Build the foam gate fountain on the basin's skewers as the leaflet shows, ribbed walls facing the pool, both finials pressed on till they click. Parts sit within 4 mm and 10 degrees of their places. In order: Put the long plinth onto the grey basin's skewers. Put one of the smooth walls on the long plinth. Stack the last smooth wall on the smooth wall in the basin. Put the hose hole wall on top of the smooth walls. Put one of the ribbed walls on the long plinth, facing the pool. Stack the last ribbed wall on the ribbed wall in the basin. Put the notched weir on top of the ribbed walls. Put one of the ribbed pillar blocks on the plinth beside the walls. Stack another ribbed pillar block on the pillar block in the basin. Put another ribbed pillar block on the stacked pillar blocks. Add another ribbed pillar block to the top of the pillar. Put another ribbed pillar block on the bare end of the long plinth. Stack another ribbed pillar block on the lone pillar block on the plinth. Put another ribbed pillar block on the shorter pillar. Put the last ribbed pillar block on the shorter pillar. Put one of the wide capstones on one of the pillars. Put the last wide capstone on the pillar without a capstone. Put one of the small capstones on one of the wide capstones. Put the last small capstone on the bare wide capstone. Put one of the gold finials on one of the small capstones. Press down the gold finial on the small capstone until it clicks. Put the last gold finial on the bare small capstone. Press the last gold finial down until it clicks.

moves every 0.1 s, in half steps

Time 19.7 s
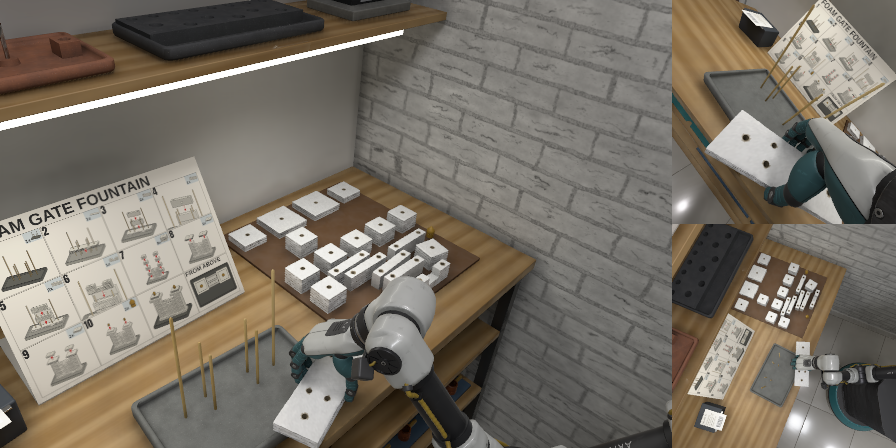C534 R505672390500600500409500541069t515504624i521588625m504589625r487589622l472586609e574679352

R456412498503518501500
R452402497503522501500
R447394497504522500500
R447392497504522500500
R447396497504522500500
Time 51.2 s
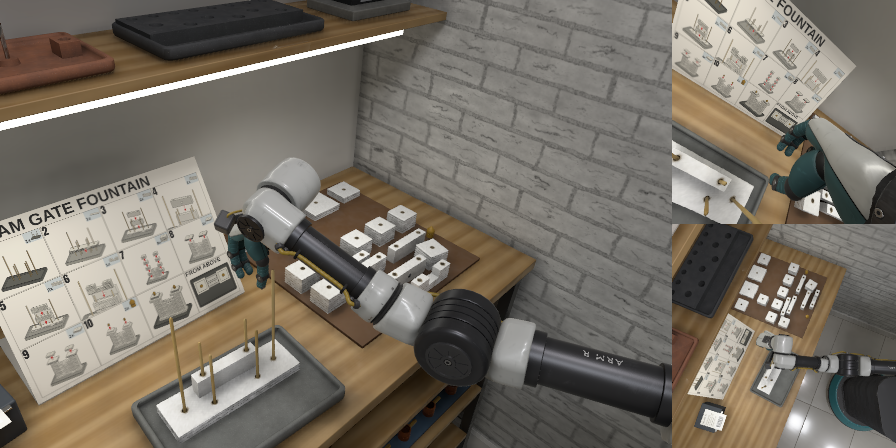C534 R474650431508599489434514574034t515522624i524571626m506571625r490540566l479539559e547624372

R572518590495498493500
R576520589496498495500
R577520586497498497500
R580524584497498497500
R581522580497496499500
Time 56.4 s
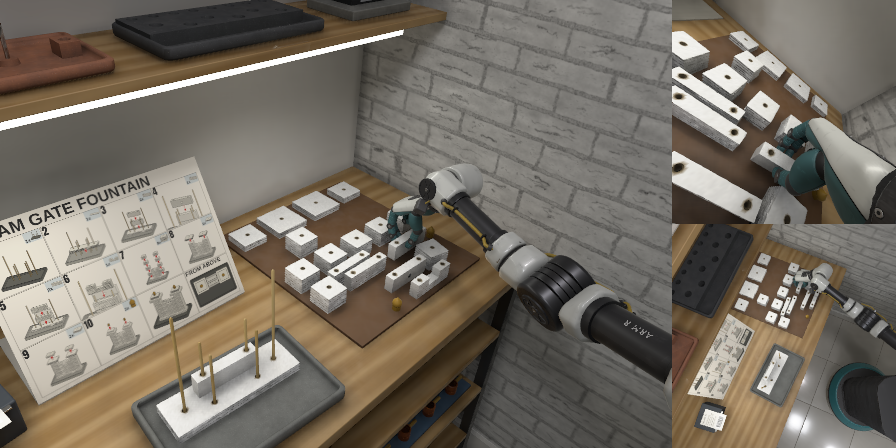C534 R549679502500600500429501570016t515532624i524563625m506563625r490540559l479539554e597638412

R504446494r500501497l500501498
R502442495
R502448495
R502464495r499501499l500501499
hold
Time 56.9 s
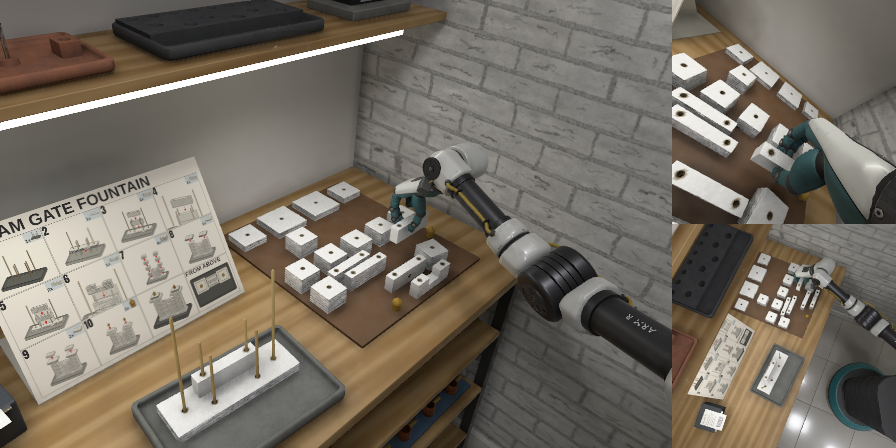C534 R549668502500600500429500570016t515532624i524563625m506563625r490541557l479541552e597634413

hold
Rr500502499l500501499
R498494490
R475488473499500498500
R448482454497500497500
R422476434497500497500
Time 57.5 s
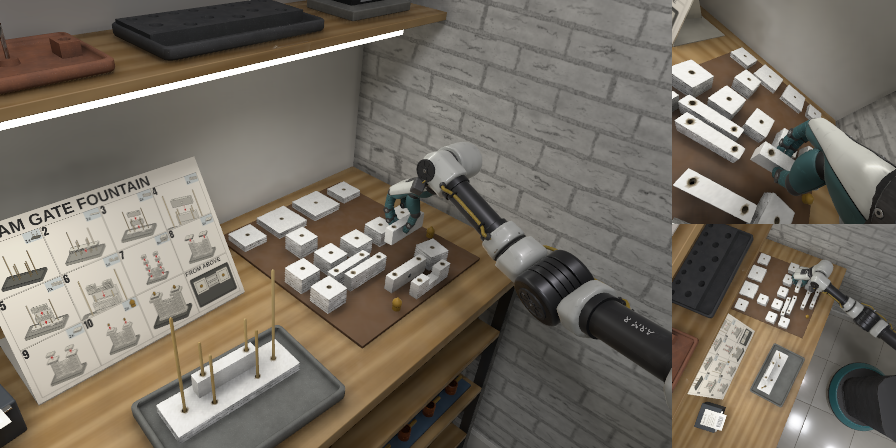C534 R544667498501600498429502570016t515532624i524563625m506563625r490543556l478542551e595636412

R412474425496502495500
R408474418496502495500
R408472418497502497500
R409470415497502499500
R411472417497502499500
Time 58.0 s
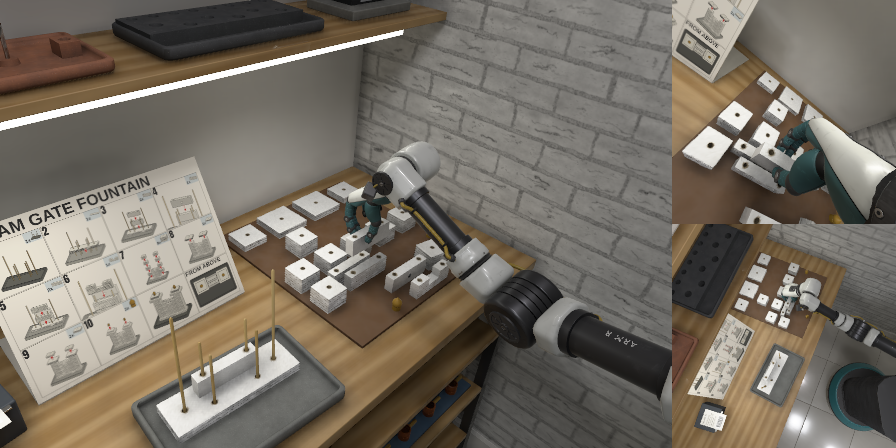C534 R523662480504600496430506571016t515532624i524563625m506563625r490543556l478542551e581640404

R413472416
R411472415497502499500
R412472412
R412472412
R414474411500502500500
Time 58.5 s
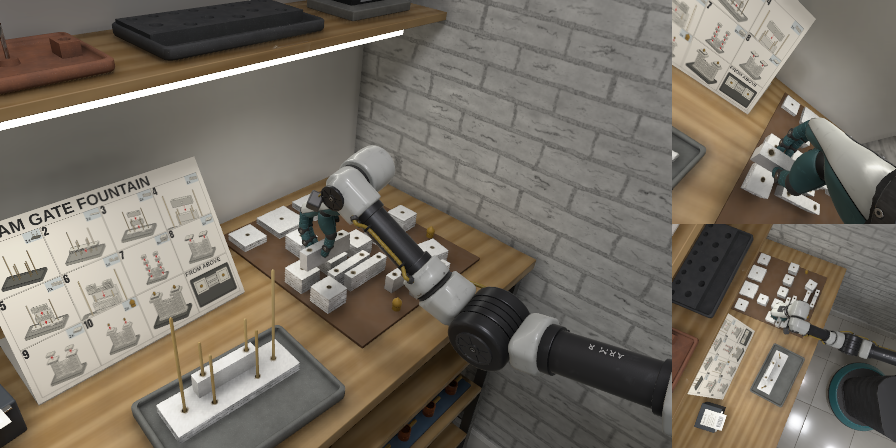C534 R498655456505600494431508572016t515532624i524563625m506563625r490543556l478542551e564639391

R414472411
R415474409503502501500
R419472407503502501500
R423474403503502501500
R429474401503502503500
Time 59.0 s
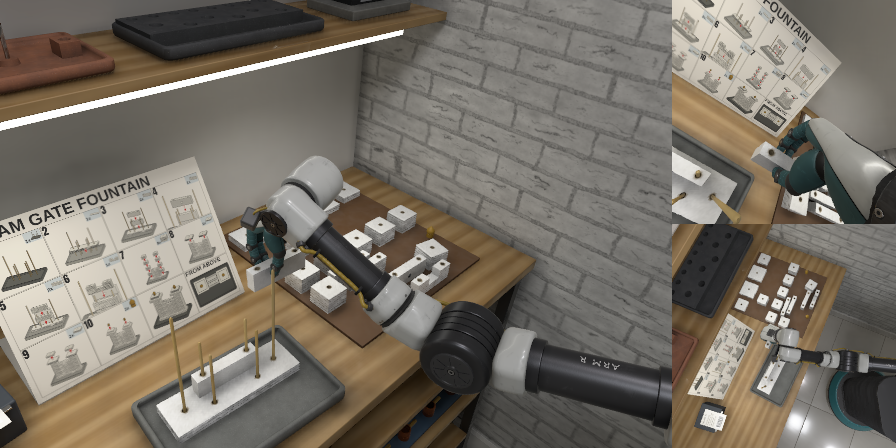C534 R477649432504600495433506574016t515532624i524563625m506563625r490543556l478542551e550632374

R438480396504502505500
R444480391504502505500
R454486393506502504500
R461490401506502504500
R474498422503502503500
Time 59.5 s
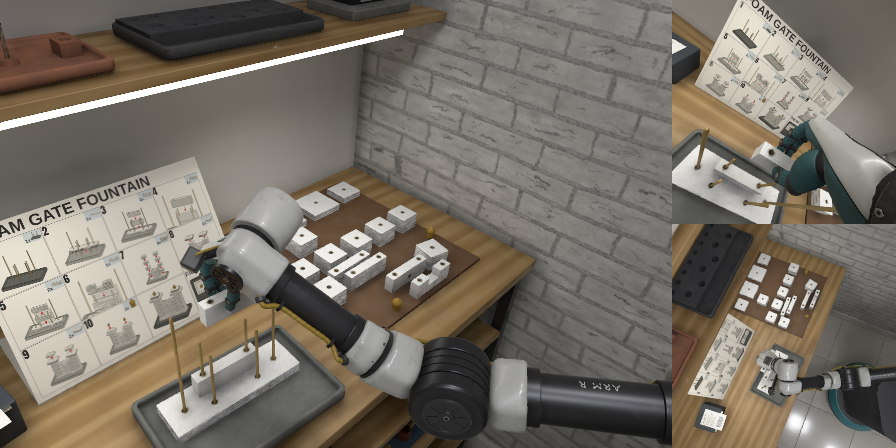C534 R463645406500600500434501575016t515532624i524563625m506563625r490543556l478542551e543633357

R483498446
R493498471
hold
R503496497
hold
hold
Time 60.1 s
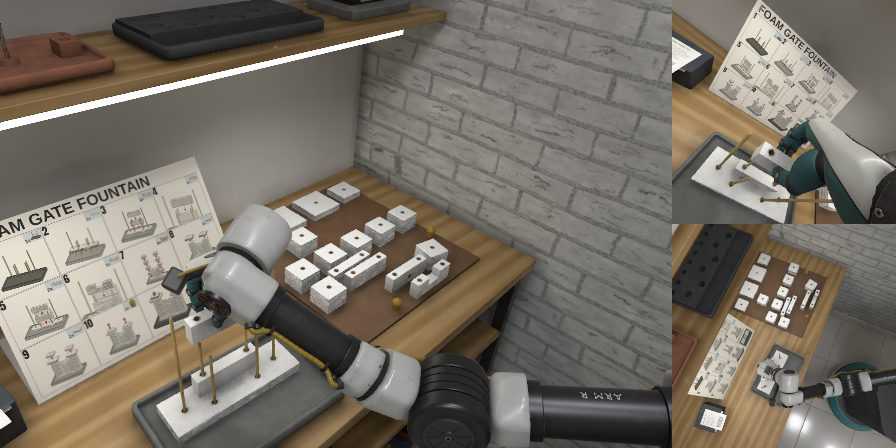C534 R461645399500600500434500575016t515532624i524563625m506563625r490543556l478542551e543633352

hold
hold
R502498499
hold
hold
R502496499
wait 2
R501500497
R501510497
R501518497
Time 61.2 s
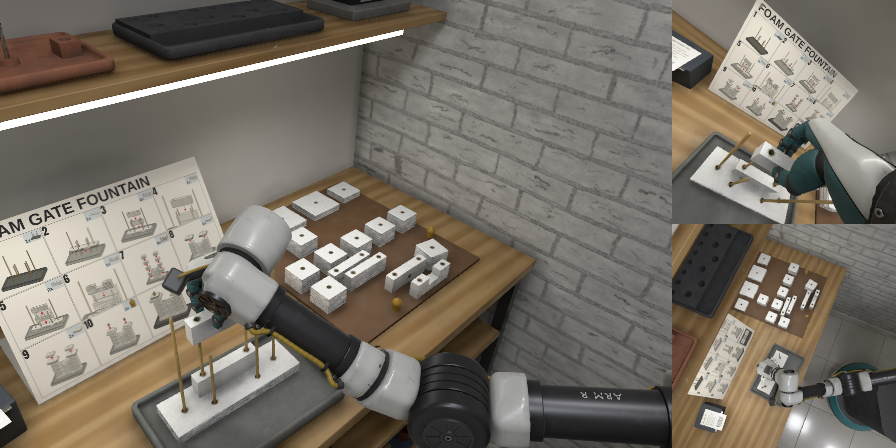C534 R461647399500600500434500575016t515532624i524563625m506563625r490543556l478542551e543634353

R501522497
R501522497
R500528496
R501542497
R501560497
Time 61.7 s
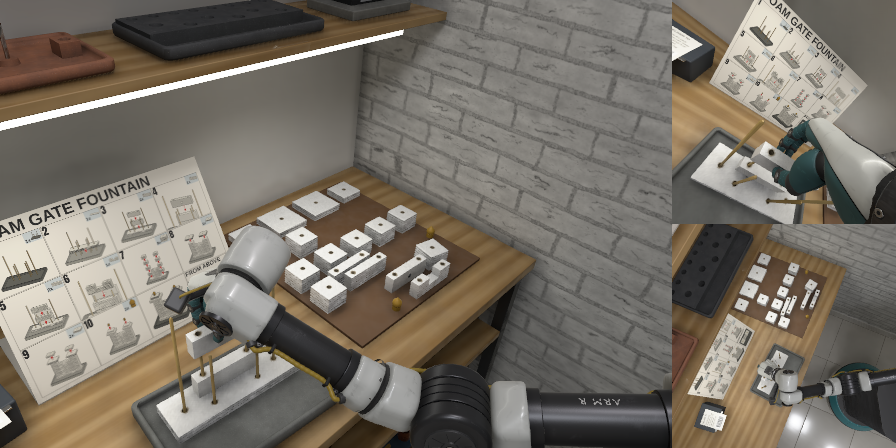C534 R460655399500600500434500575016t515532624i524563625m506563625r490543556l478542551e544639352

R503564497
R501556497
R501536497
hold
hold
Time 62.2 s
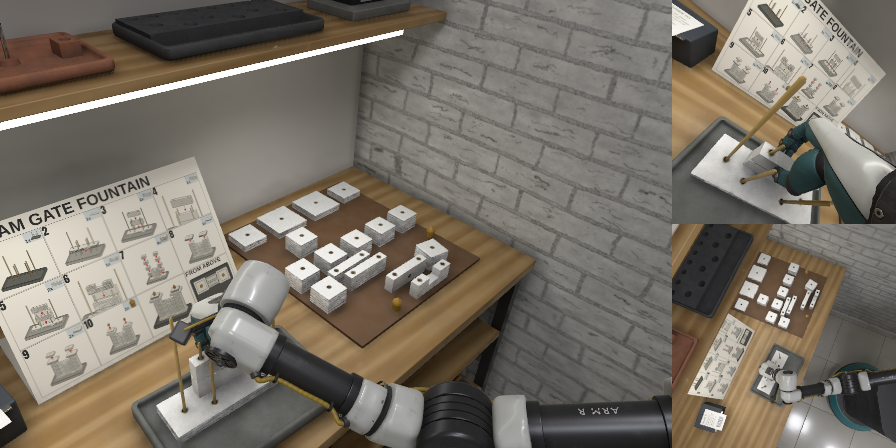C534 R460667399500600500434500575016t515532624i524563625m506563625r490543556l478542551e547645351

hold
Rt501514496i499493498m500494498
Rt500505499i500498499m500498499
Rt500499500i500501500m500501500
Rt500497500i500503500m500503500
Rt500495500i500505500m500505500
Rt500489500i500511500m500511500r500498504l500498504
Rt500491500i500509500m500508500r500499503l500499503
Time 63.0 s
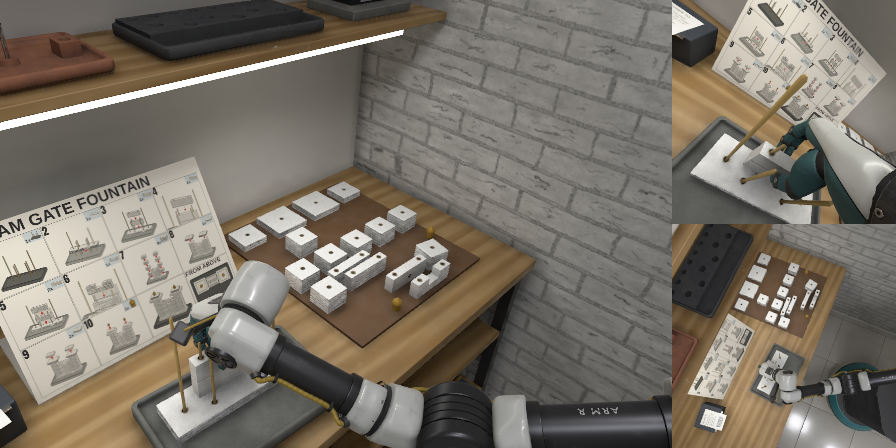C534 R460667399500600500434500575035t515523624i524572625m506572625r490542558l478541553e547645351

Ri500505500r500498506l501498506
Rl501500503
Rr500500504l500500503
R501492497t500504500i500495500m500496500r500499504l500499503
R502468499t501506500i500498500m500498500
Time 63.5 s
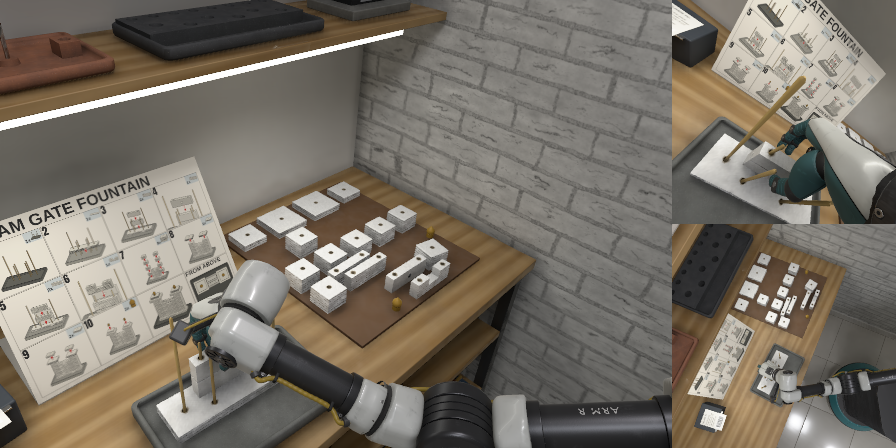C534 R460667399500600500434500575036t515521624i524572625m506572625r490540565l478539558e546645351

R504438505t500504500i500496500m500496500
R510416531499500498500t500506499i499497499
R514418559497500497500t500499500i500499500m500501500
R525438585495500498500t500506499i500497499m500498499r500501499
R535464600492500497500t500498500i500500501m500499500r500501500
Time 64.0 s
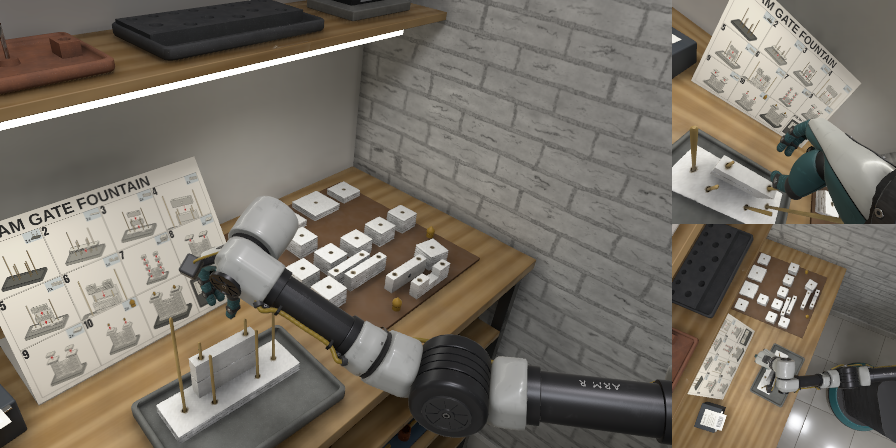C534 R464650413502600497434503575027t515527624i524569625m506570624r490540565l478539559e544633360

R550492601t500498501
R562508594497498499500r500500501
R576522580497498499500
R588522571498498501500
R594524564501498502500
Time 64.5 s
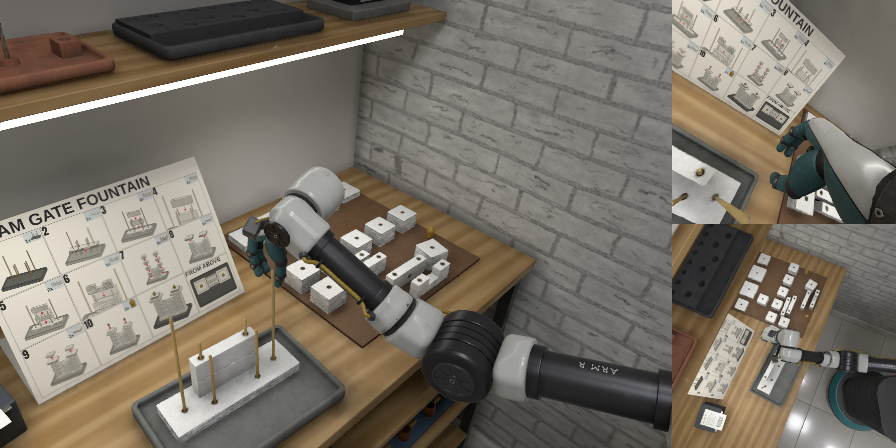C534 R481654436503600494433506574031t515524625i523569626m506569625r490540566l478539559e552637376

R597526561
R598526558503498501500
R600526558
R599526556501496502500
R599526556501496502500
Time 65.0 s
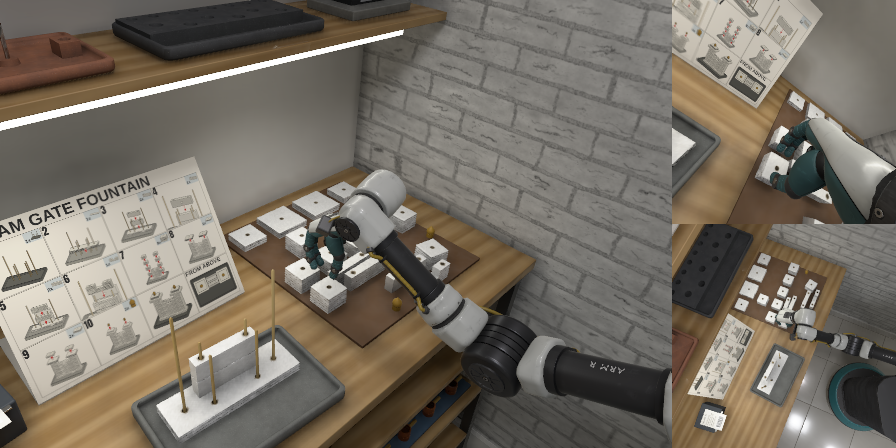C534 R506662453501600496431504573031t515524625i523569626m506569625r490540566l478539559e572652391

R601526555503498501500
R599526556503498501500
R599526556503498501500
R601526555503498501500
R600524553503498501500
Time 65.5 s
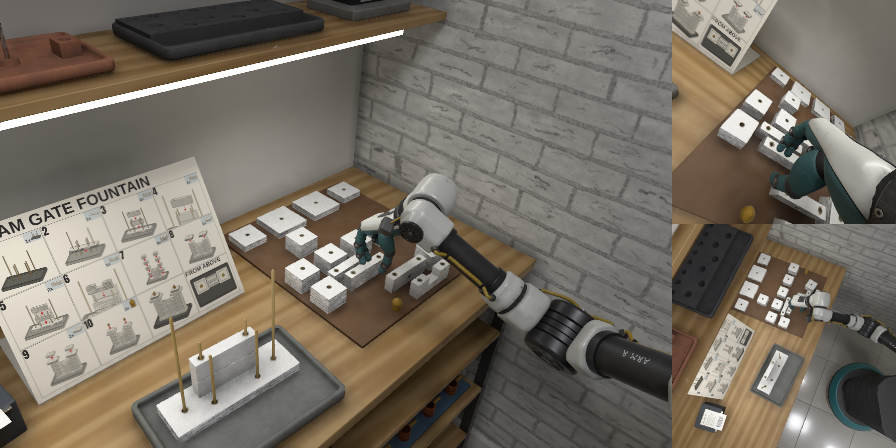C534 R531670468501600498430502571031t515524625i523569626m506569625r490540566l478539559e603655405

R595522551
R576516541503500501500
R556512527
R529504514
hold
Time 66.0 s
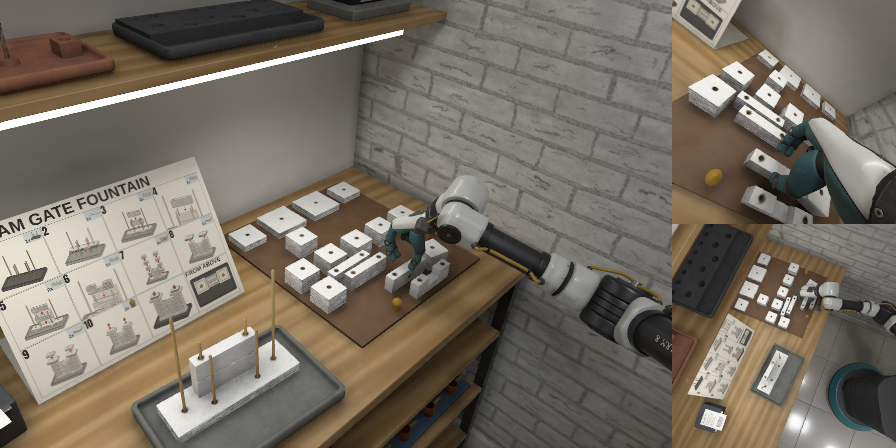C534 R546674477500600500430500571031t515524625i523569626m506569625r490540566l478539559e626646413

R501496497
hold
hold
hold
R501514497
R501532497
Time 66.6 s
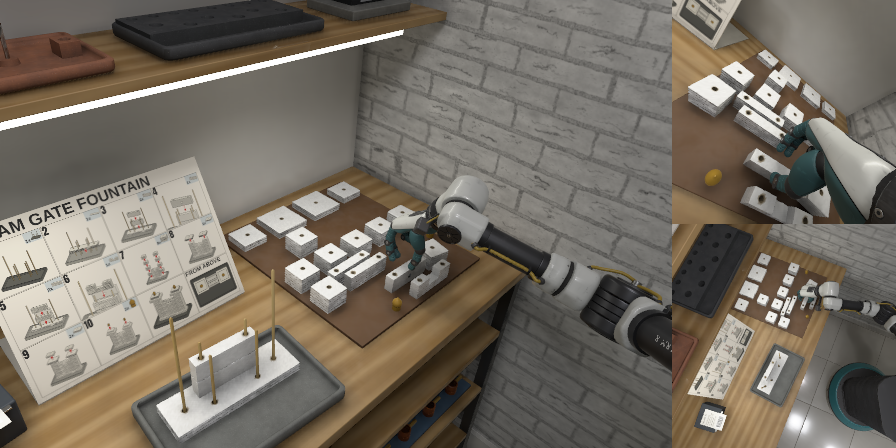C534 R546675477500600500430500571031t515524625i523569626m506569625r490540566l478539559e626646412

R502538495
R503528497
R501514497
hold
hold
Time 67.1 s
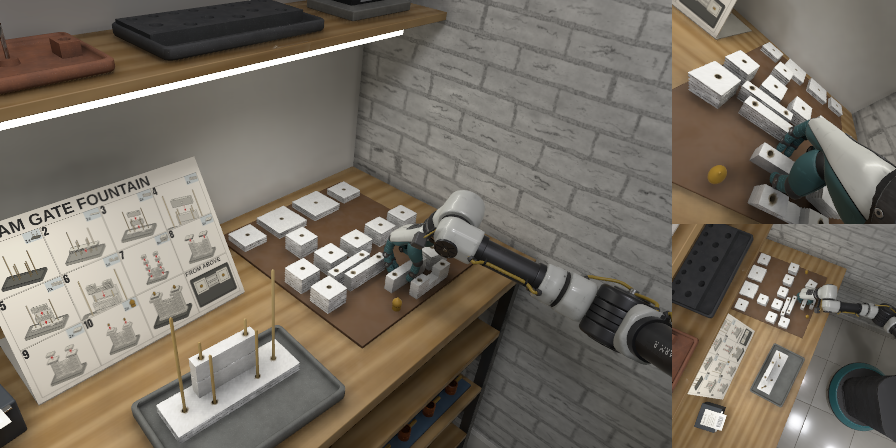C534 R546682477500600500430500571031t515524625i523569626m506569625r490540566l478539559e626649411

Rt500507499i500493499m500495500
Rm500489500
Rt500506500i500494500
Rt500501500i500496500m500495500
Rt500499500i500495500m500502500
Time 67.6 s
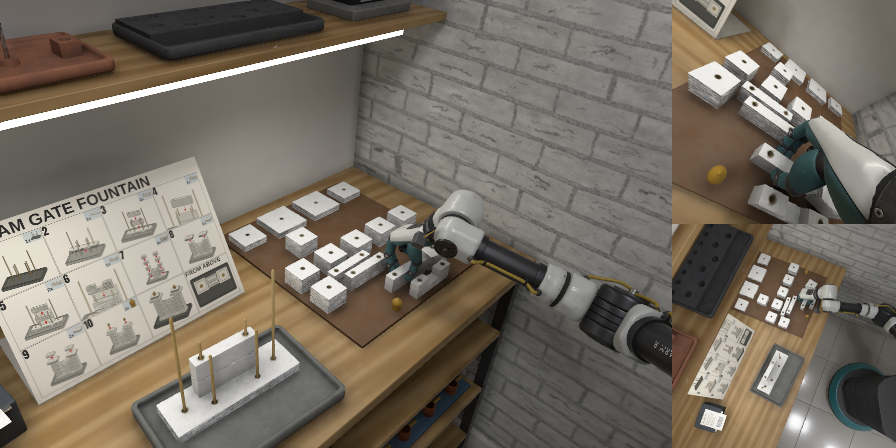C534 R546682477500600500430500571019t515528625i524563626m507562626r490540566l478539559e626649411

Rt500506498i500498499m500497498
Rt501514496i499496498m499493497r500500497l501501498
Rt502521493i499493497m499490496
Rt502521494i499491497m499490496r500500497l501501497
Rr500500497
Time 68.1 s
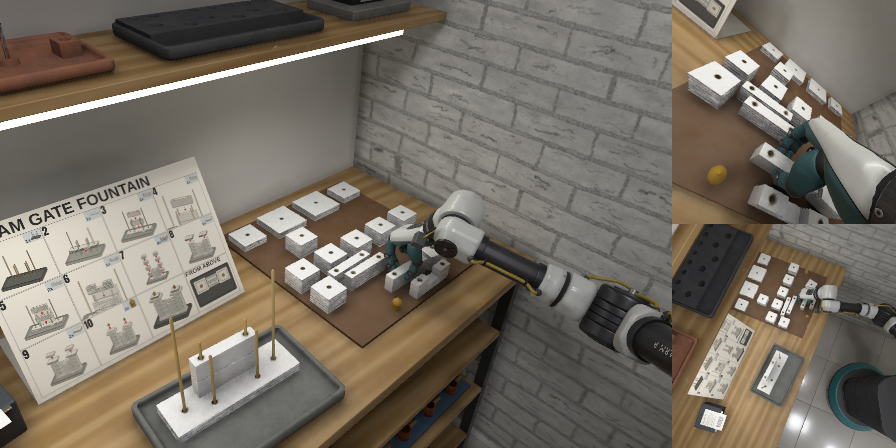C534 R546682477500600500430500571017t515530624i524562625m506561625r490540564l479540557e626649411

R503494497t502519494r500500497l500500498
R503484497i498491497r500500497l500500498
R501472497r500500497l500500498
R501456497
R500448496m500490496r500501497l500501498
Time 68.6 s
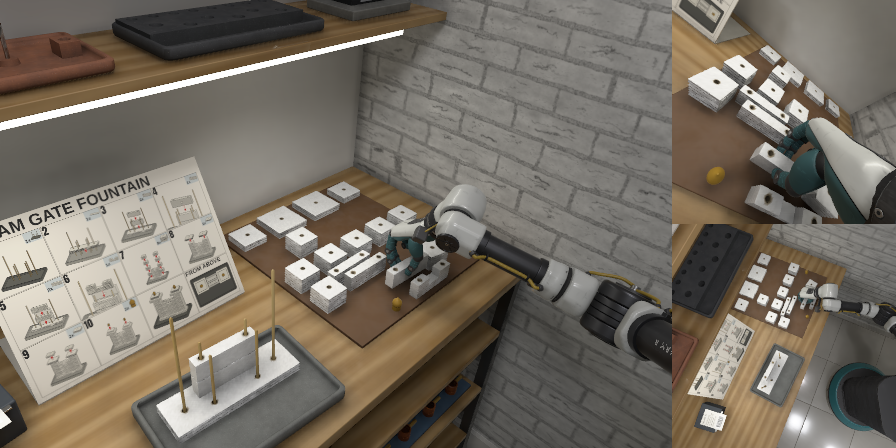C534 R546678477500600500430500571017t515530624i523562625m506561625r490540559l479540554e626647412

R501442497
R501448497
R501464497t501519494r499501499l500501499
hold
hold
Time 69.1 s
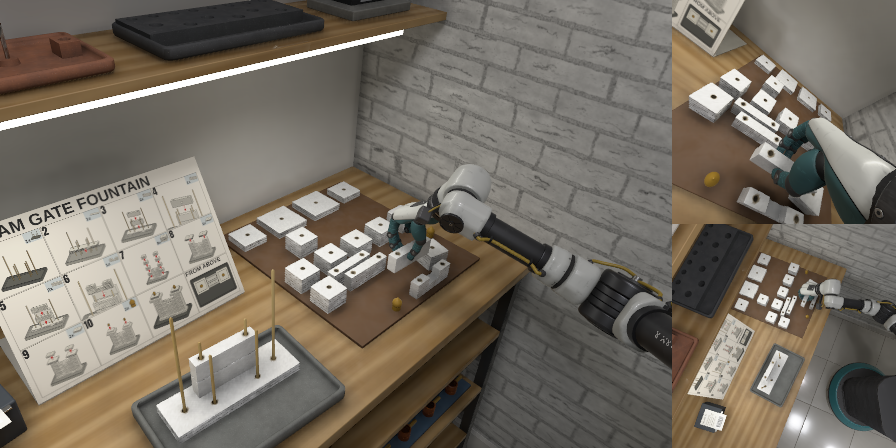C534 R546668477500600500430500571017t515530624i523562625m507561625r490542557l478542552e625644414

Rr500501499l500500499
R498496494
R476490482
R448482465
R420476450
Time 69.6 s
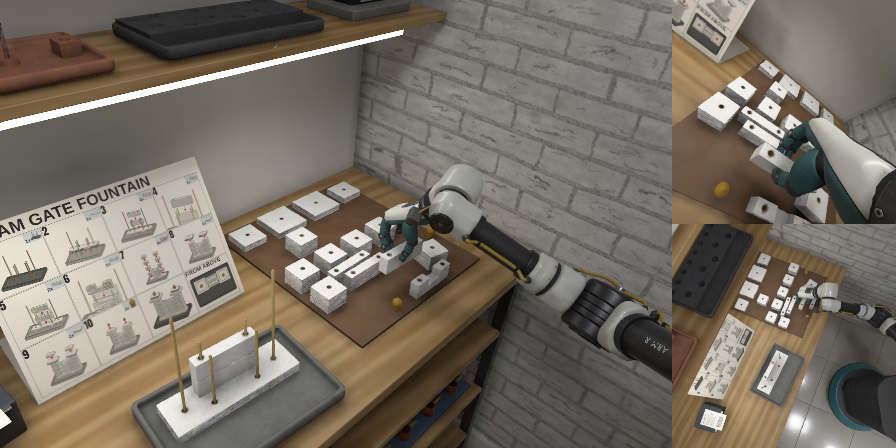C534 R539666472500600500430500571017t515530624i523562625m507561625r490543556l478542551e618648412

R406472440498500501500
R400470436497500499500
R400470436
R400470436499502498500
R400470436499502498500
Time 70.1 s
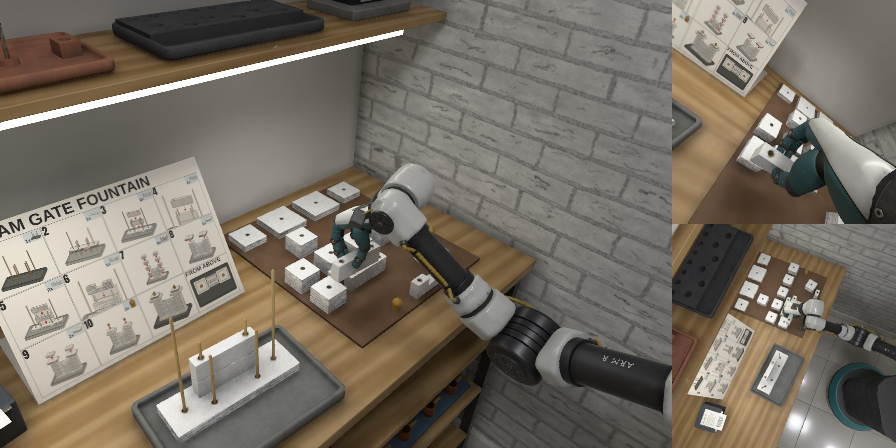C534 R513660456501600498431502572017t515530624i523562625m507561625r490543556l478542551e585654399

R402470437
R402470437499500498500
R404470437499502498500
R404468435499502498500
R405470434
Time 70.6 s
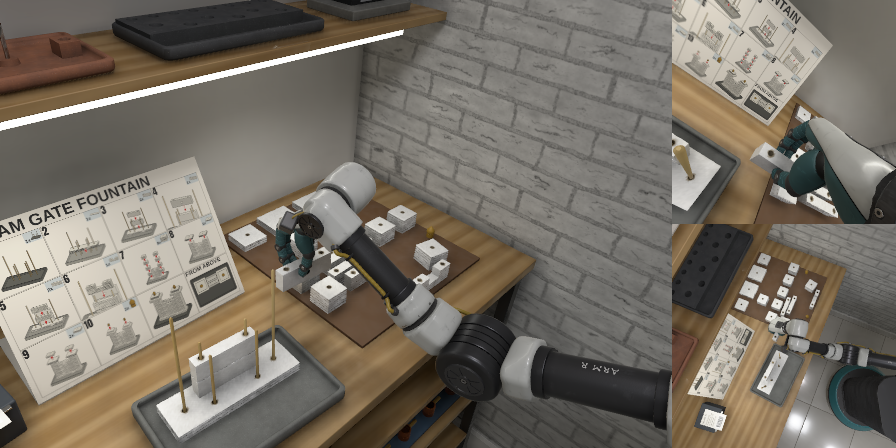C534 R488653440503600496431505573017t515530624i523562625m507561625r490543556l478542551e560644382

R408470431
R414470422502500499500
R419470414504502500500
R430472405
R443476398505500502500
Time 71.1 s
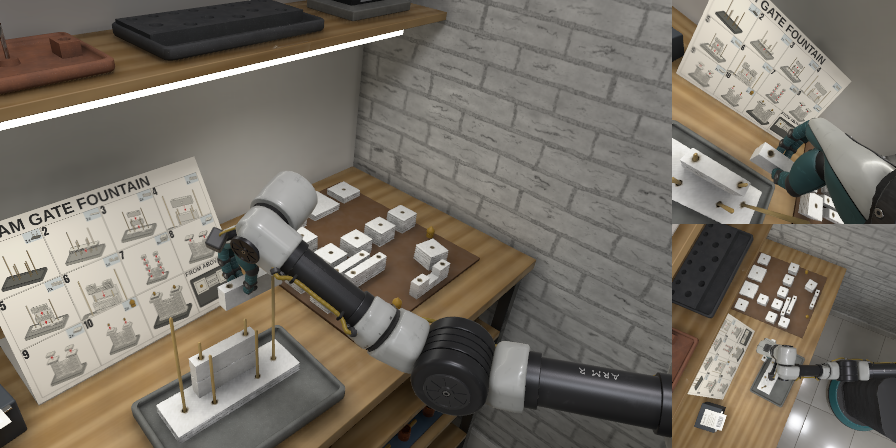C534 R469647421503600498432504573017t515530624i523562625m507561625r490543556l478542551e546631367

R457482401506500504500
R467490410
R477494430503502503500
R487494449
R495498472501500502500
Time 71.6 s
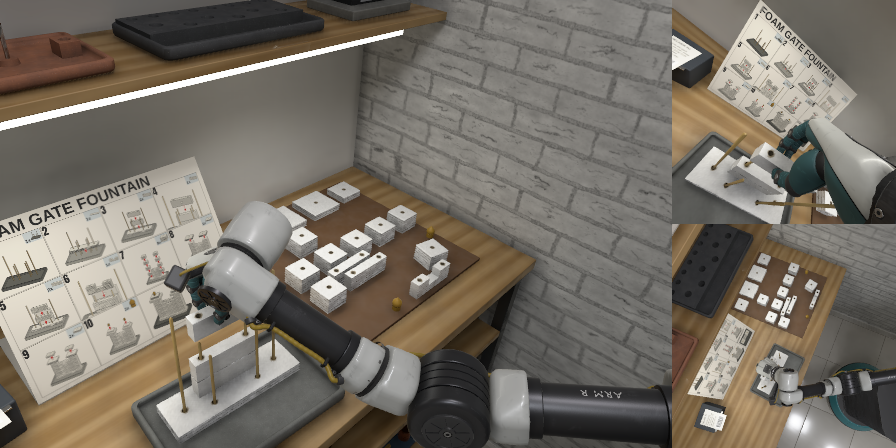C534 R460645400500600502432499574017t515530624i523562625m507561625r490543556l478542551e543632353

hold
R501498497
hold
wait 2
R501500497
R501508497
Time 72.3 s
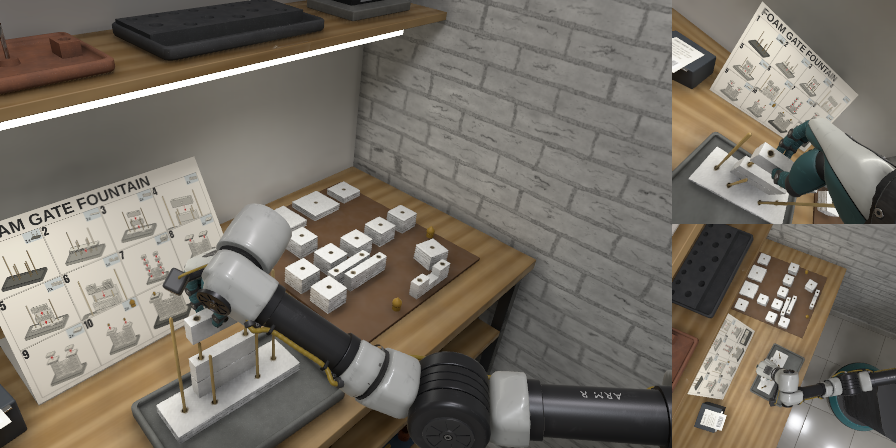C534 R460645400500600501432499574017t515530624i523562625m507561625r490543556l478542551e543633353

R501516497
R503520497
R503522497
R503526497
R501530497
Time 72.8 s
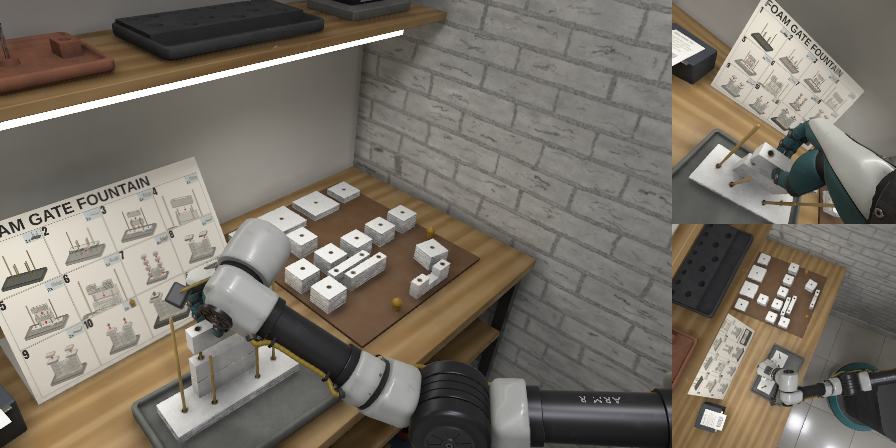C534 R460651400500600501432499574017t515530624i523562625m507561625r490543556l478542551e544637352

R501534497
R501528497
hold
hold
hold
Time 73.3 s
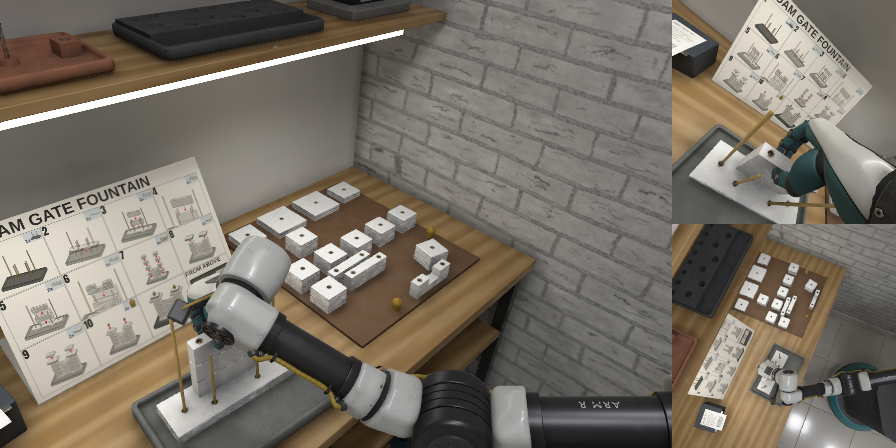C534 R460657400500600501432499574018t515529624i523562625m506561625r490543556l478542551e545640352

Rt501515496i499493498m499492497
Rt500505499i500498499m500497499
Rt500499500i500501500m500501500
Rt500497500i500503500m500503500
Rt500495500i500505500m500505500
Rt500489500i500511500m500513500r500500503l501498504
Rt500493500m500510500r500499504l500499503
Rr500498507l501498506
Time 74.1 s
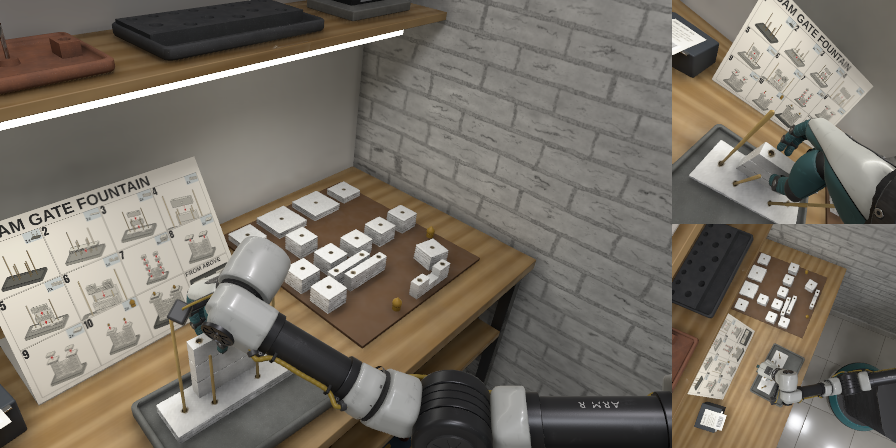C534 R460657400500600501432499574038t515520624i523572625m507573625r490542558l478540553e545640352

Rr500499504l500500503
Rr500500504l500500503
R504492499r500500502l500500502
R511470506500502500500r500500502
R521448520500506500500t500494500i500506500m500506500r500500502l501500501
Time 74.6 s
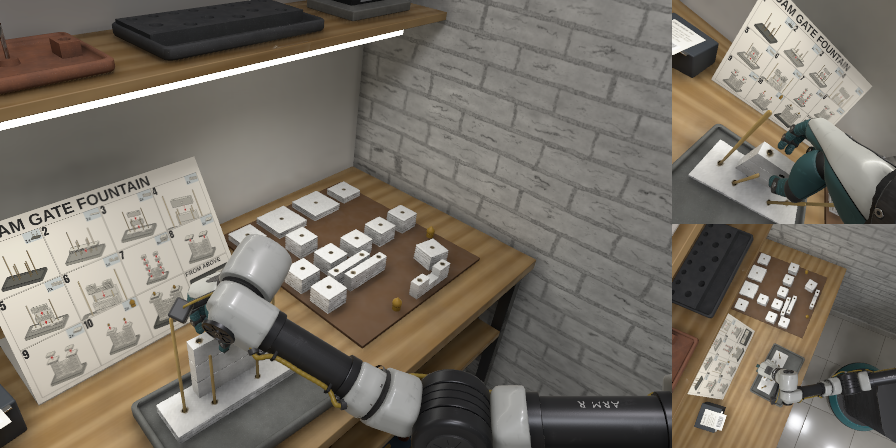C534 R460657400500600501432499574040t515519624i523574625m506574625r490541564l478540558e545640352

R526438550497520503500t500487500i500513500m500513500l501500501
R530450576494538507500i500512500m500512500r500499501
R534472592494552511500
R536494591492558514500
R542510585493560516500
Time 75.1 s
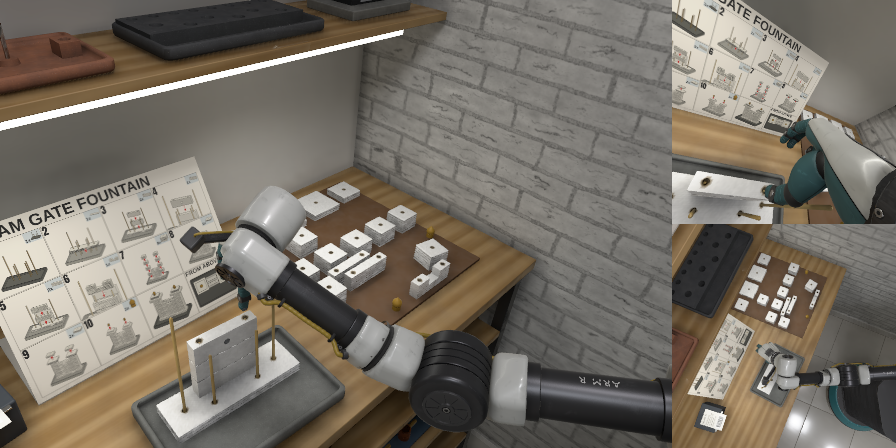C534 R468647419493600497462500592066t515506624i523587625m507588625r490540566l479539559e545632363

R549516575497560519500
R562528566502560521500
R573536555505558524500
R582546550508556527500
R584548549511556528500
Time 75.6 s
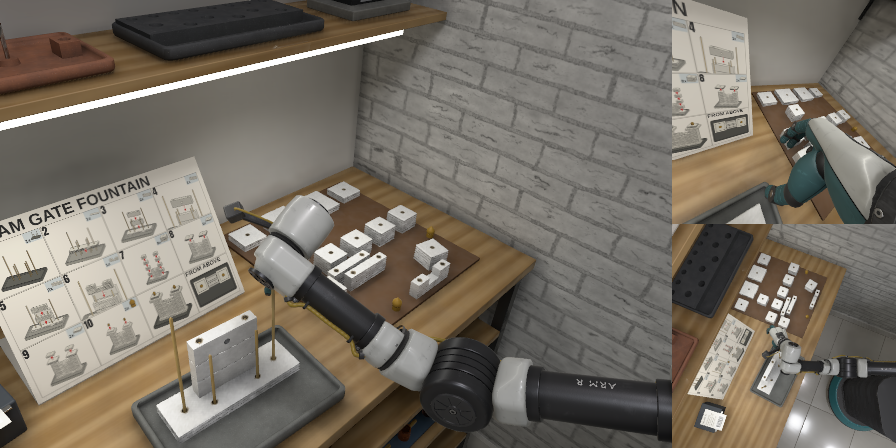C534 R482655437473596506513497599066t515506624i523588625m507588625r490540566l479539559e553646369

R584552549511556528500
R582552550512554530500
R578554551513554527500
R574554553512552525500
R562544542511544522500
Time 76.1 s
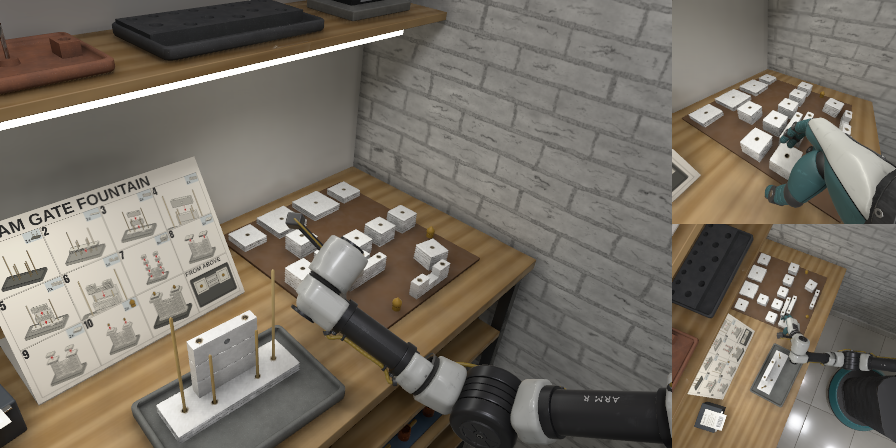C534 R502669452459585532559497581066t515506624i523588625m507588625r490540566l479539559e567663374

R547532531507532517500
R525514514504518509500
hold
R501498497
hold
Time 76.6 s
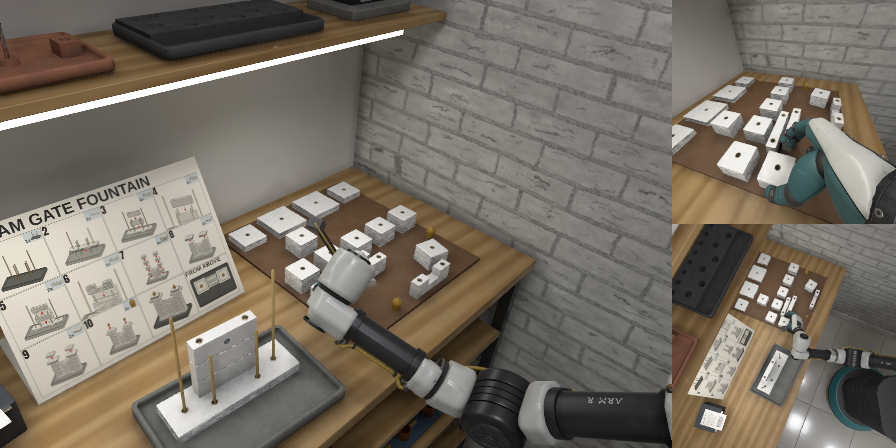C534 R508674457458581541570500571066t515506624i523588625m507588625r490540566l479539559e571666376

hold
hold
R502508499
R500520500
R500530500
R499528498
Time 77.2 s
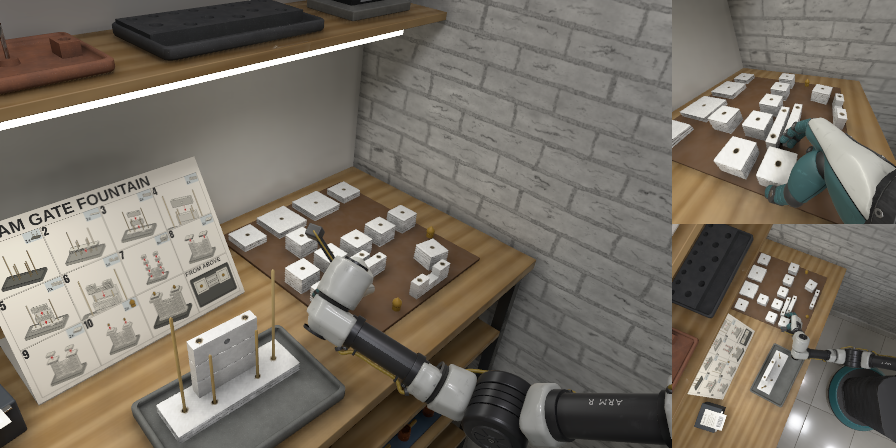C534 R508679458458581541570500571066t515506624i523588625m507588625r490540566l479539559e572666376

R501524497
R503518497
hold
R501500497
hold
Rt500513500i500487500m500488500
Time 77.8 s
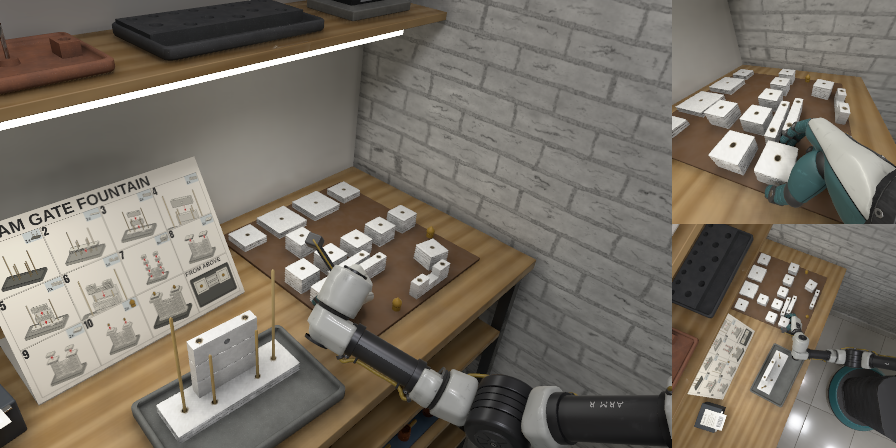C534 R508683458458581541570500571066t515506624i523588625m507588625r490540566l479539559e573668375

hold
Rt500502500i500499500m500499500
Rt501507499i500499500m500500499r500500499
Rt501515498i499495499m500496498r500500497l500500498
Rt501521497i499490499m499490498
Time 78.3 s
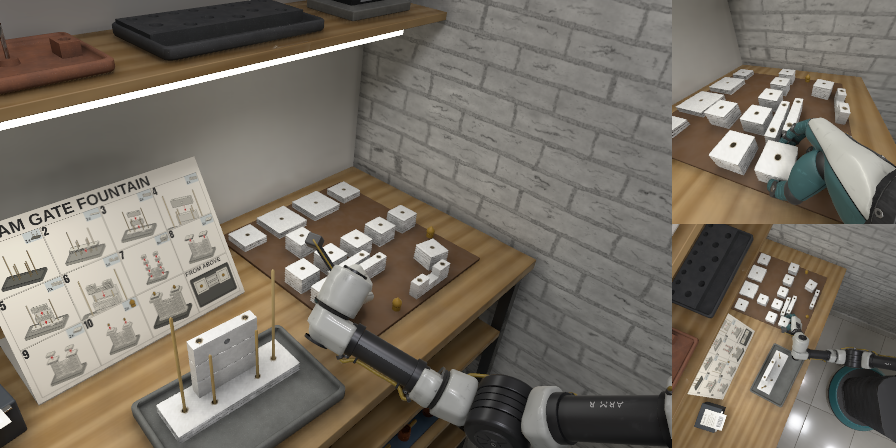C534 R508683458458581541570500571051t515515624i524581625m507581625r490540565l479540559e573668375

Rt501518497r500500497l501500497
Rt501520497i499488499m500489498r500500497
R501488497l501501498
R501478497r500500497l500500498
R501474497l500500498
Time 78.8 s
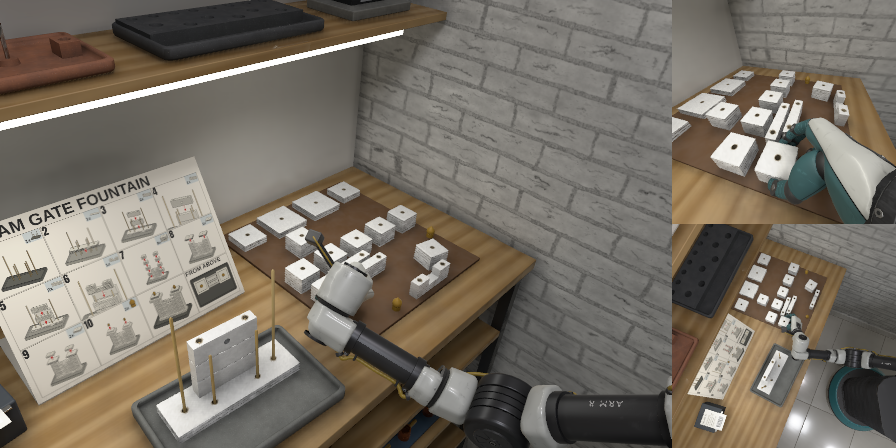C534 R508681458458581541570500571049t515516624i523579625m507580625r490540560l479540554e572667375

Rr500501497l500500498
hold
Rr500501498l500501498
hold
R507496491
R518496480r500501499l500501499
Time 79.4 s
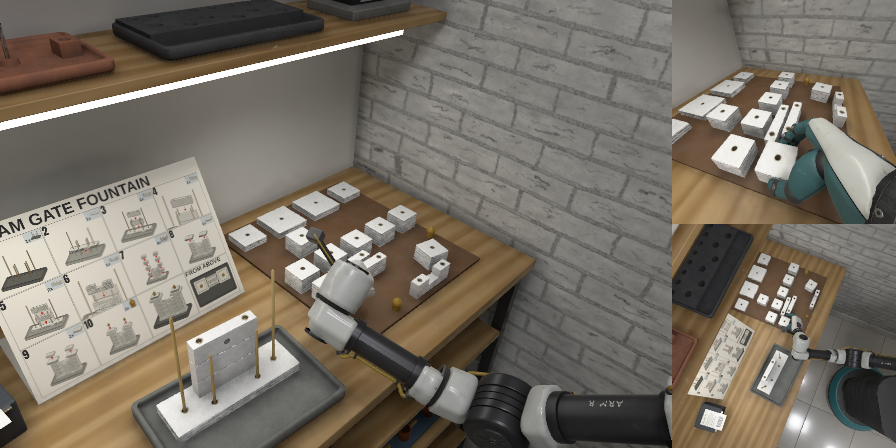C534 R509680457458581541570500571049t515516624i523579625m507579625r490541557l478541552e573667375

R530498471
R534498465
R529504469r499502499
R520514479
R509516490t501510499i500495500m500495500r500501500
